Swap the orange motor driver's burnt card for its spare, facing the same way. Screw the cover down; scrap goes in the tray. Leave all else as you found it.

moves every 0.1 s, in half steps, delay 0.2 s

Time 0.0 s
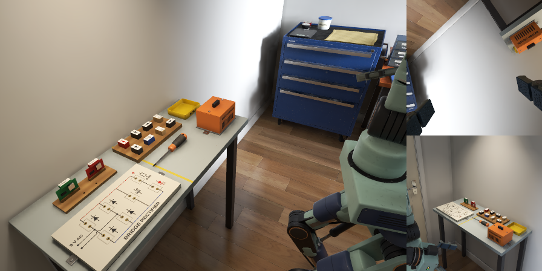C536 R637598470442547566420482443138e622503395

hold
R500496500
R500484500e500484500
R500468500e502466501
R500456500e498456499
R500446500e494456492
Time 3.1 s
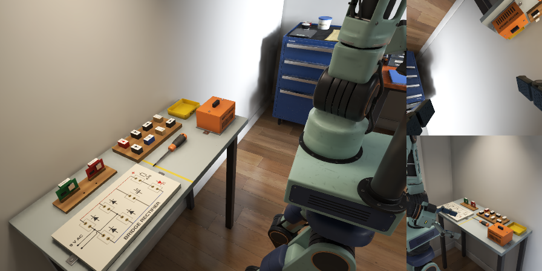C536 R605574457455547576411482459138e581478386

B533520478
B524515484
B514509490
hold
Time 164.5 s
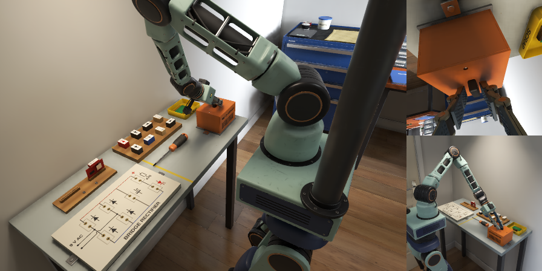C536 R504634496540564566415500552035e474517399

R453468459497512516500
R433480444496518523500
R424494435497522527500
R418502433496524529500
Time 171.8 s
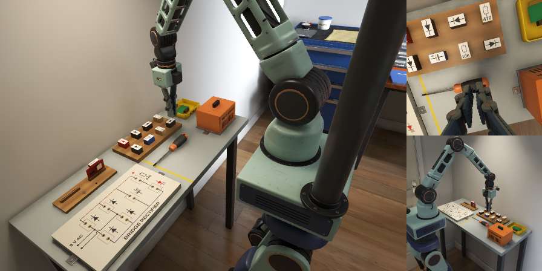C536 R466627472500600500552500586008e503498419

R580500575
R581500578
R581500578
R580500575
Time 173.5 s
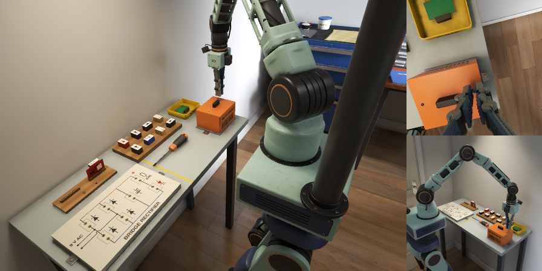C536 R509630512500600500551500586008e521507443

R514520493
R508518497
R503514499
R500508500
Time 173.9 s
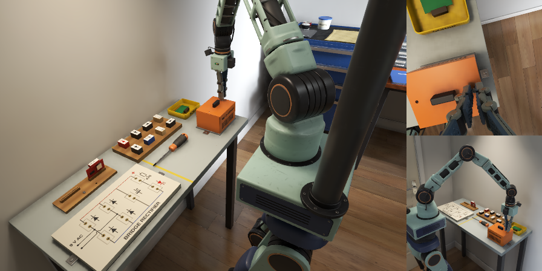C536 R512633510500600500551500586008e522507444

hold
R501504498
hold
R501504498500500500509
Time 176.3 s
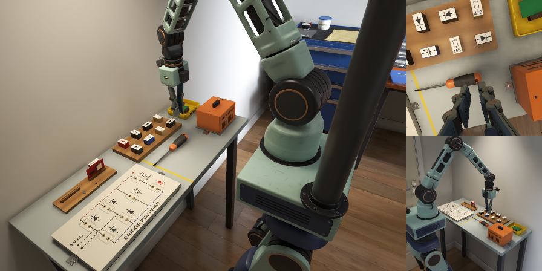C536 R465626466500600501552499586017e505496416

R420502425
R419500426
R420500425
R420500425
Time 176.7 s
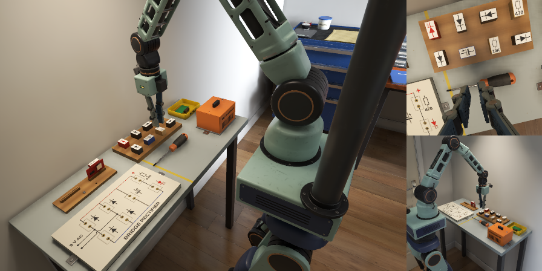C536 R446626448500600501552499586017e496497406

R422500425497500501500
R421500427
R420500425
R420500425
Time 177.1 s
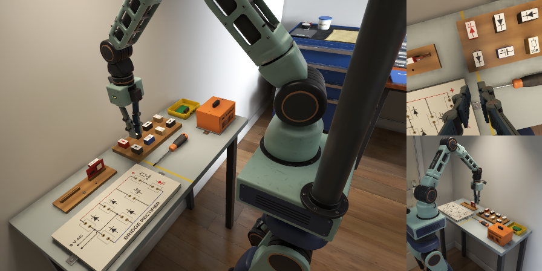C536 R428626432500600500552500586017e488501399

R422500425
R422502425
R420502425499502502500
R420506425
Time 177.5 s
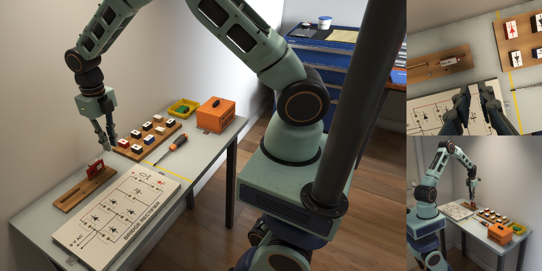C536 R411626416501600500552500586017e480508392

R426526431
R435548440
R455570458
R474580475
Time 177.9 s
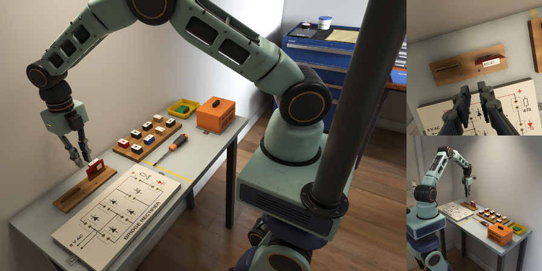C536 R395632401501600500552499585017e470519386

R489568491
R496546498
R502522501
hold
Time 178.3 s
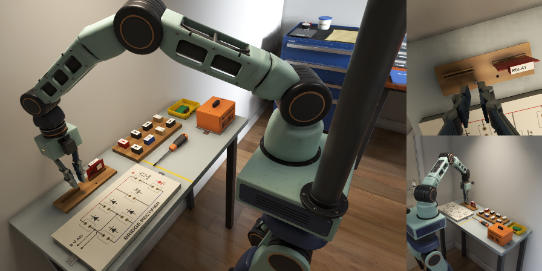C536 R392646397500600500552500585017e465529385

hold
hold
R499510502
R501522503e494512493
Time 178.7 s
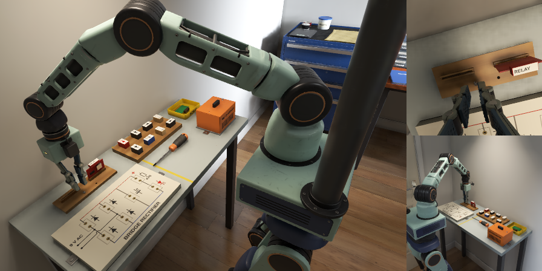C536 R392647397500600500552500585017e465529385

R503534503
R504538502
R501532503
R499520502
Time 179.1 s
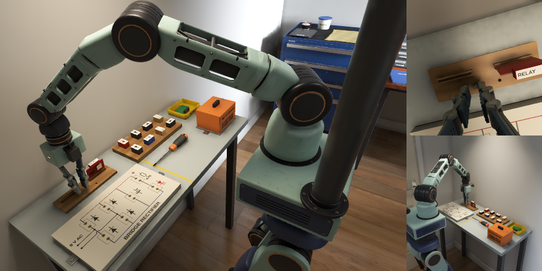C536 R392653398500600500552500585017e463533384

R500510500
hold
R500504500500500500491
hold
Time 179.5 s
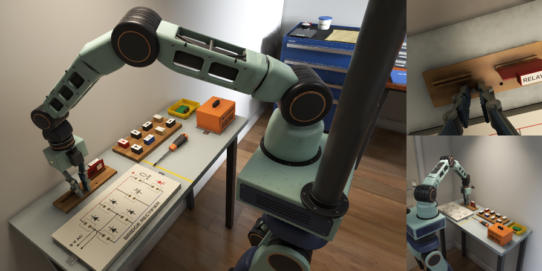C536 R392655398500600500552500585017e462534385

hold
hold
R501502498500500500497
hold
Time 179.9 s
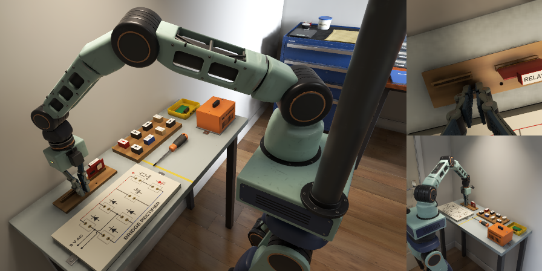C536 R392656398500600500552500585009e462535385

hold
R500486500
R500464500
R500434500
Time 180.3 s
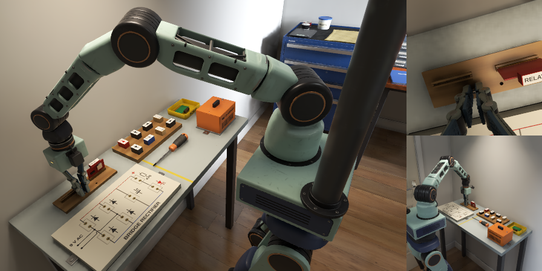C536 R392655398500600500552500585008e462534384

R504414502
R514406513
R532414527
R552442550
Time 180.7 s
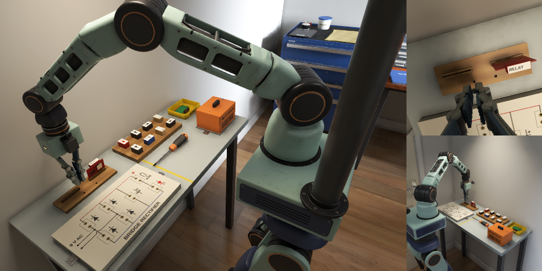C536 R393640398500600500552500585008e466527384

R570474564
R578492570
R580498571
R580500571
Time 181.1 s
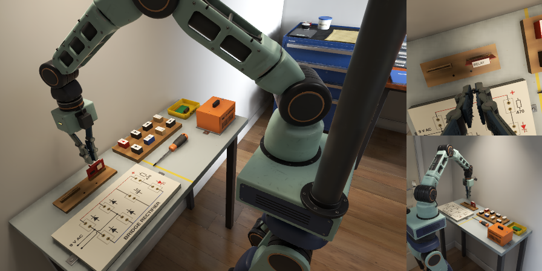C536 R407630411499600500552500585008e477510390

R580500571
R580500571
R580500571
R580500571
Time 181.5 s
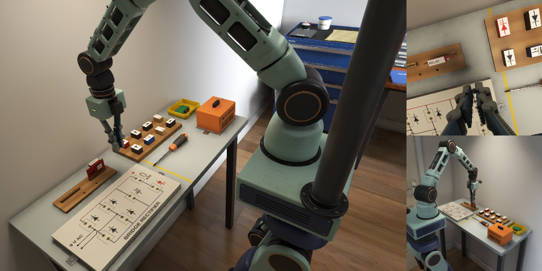C536 R423630425499600500552501585008e484504396

R580500571
R580500571
R580500571
R581500574
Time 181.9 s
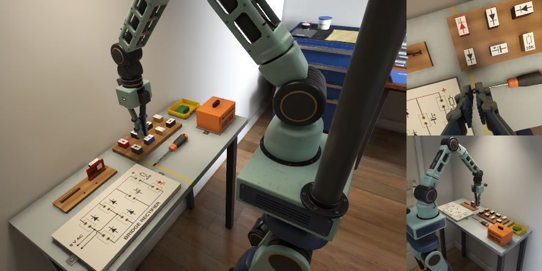C536 R440630440499600499552501585008e492499404

R582500572
R580500571
R580500571503500499500
R580500571
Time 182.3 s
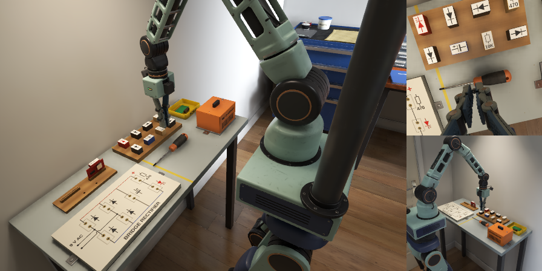C536 R458630455499600499552501585008e500497411

R580500571
R582500572501502498500
R580500571e523506532
R575500567501500498500
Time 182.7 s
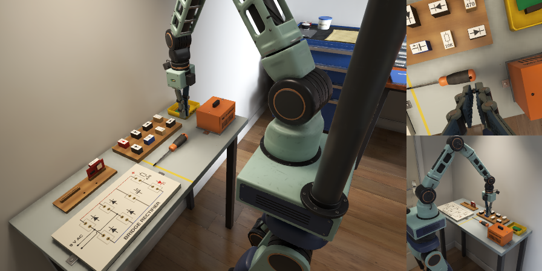C536 R477630473499600500553500585008e509496421

R568500559
R554500546
R534500531
R516500514
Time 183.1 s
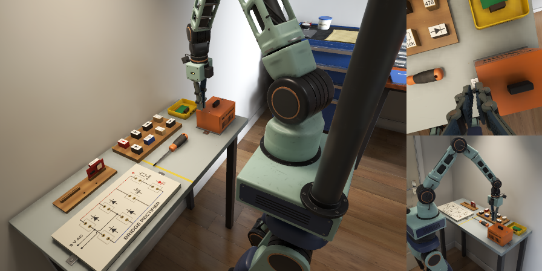C536 R491630486500600500553500585008e514497428

hold
hold
hold
R506506496
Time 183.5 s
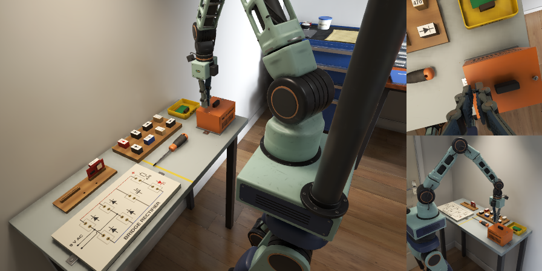C536 R493630487500600500553500585008e515498429

R514512493
R517516492
R513518495
R508518497
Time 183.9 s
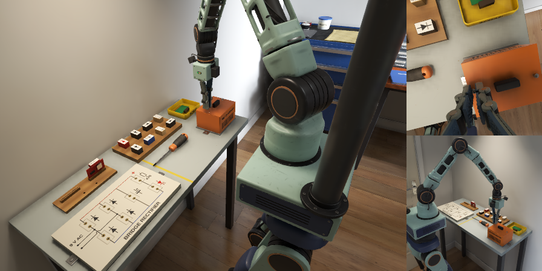C536 R495631486500600500553500585008e515498429

R503516499
hold
hold
R500504500500500500509
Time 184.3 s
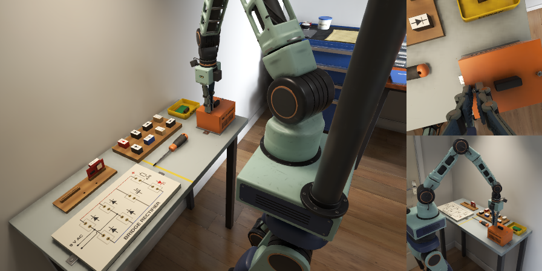C536 R497634486500600500553500585008e515499430

hold
hold
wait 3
R498502499
R498484499497504501500
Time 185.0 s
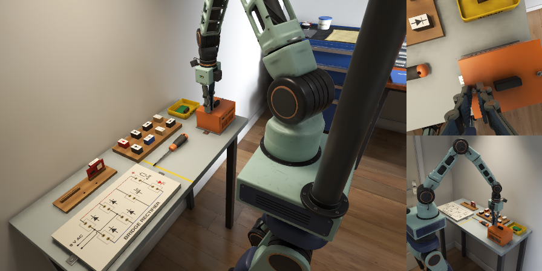C536 R497635486500600500553500585017e515499431

R495468496497510503500
R487464490491530505500
R474470480484550506537
R461480474477562507500
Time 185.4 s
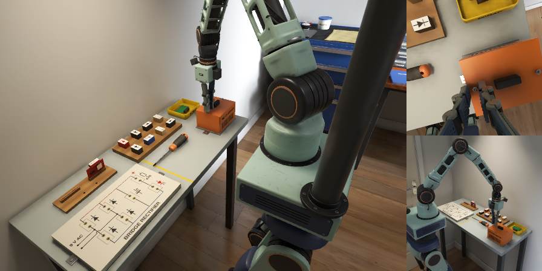C536 R496630485498600498558502582017e516497428

R455490469475566506540
R454494466474566504534
R453498463471564500500
R452502465470564499500
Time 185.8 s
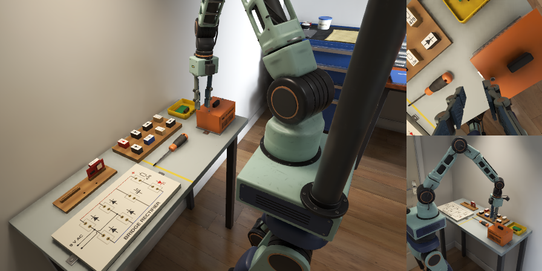C536 R487627479490598485588516545048e514498429

R452506465469566497500
R454510466468564494500
R456516467466562493500
R465526476467556492500
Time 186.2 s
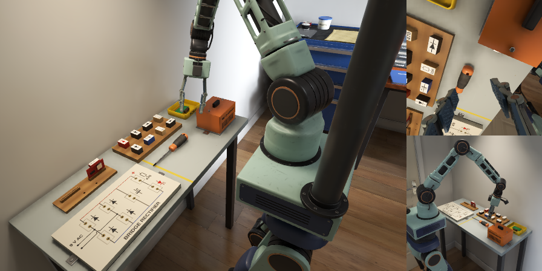C536 R478627472483594471598518501062e510501431

R475532482469550491500
R485530489477538492500
R494520493485524495500
R498510499493512497500
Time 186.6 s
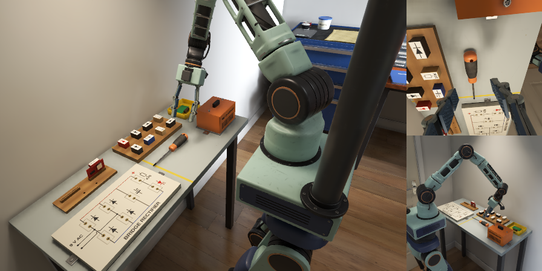C536 R470633466473586457588504453062e505510437

hold
hold
hold
R499516497500500500497
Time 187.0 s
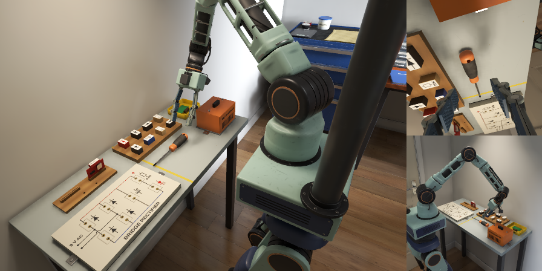C536 R470634466472585455584499446062e505512439

R494536493500500500495
R490558489500502500500
R488570488
R492568490e479540517
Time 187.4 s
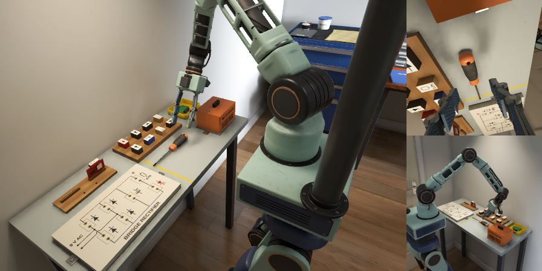C536 R469638465472585455584499446057e504513440

R493554492
R494540493
R497530497502502501500
R500518500
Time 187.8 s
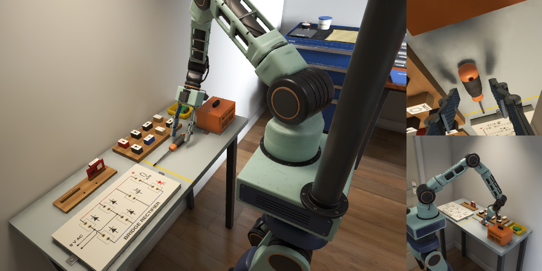C536 R467653463472585455584499446057e499523444

hold
R500498500
R500498500500500500460
R500500500500500500460
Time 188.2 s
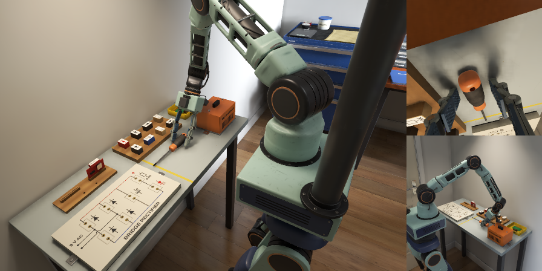C536 R467656463471585456583500445057e499524445

R500500500500500500460
R500500500500500500460
R500500500500500500461
hold
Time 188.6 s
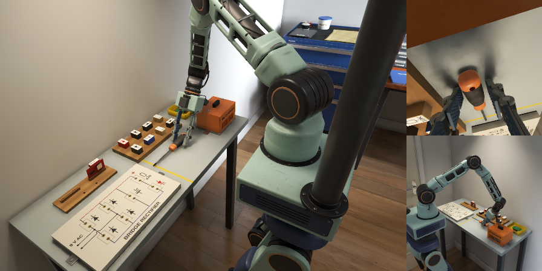C536 R467656463471585456583500445033e499524445

hold
hold
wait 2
R498486499505500498500
R497470497512500492500
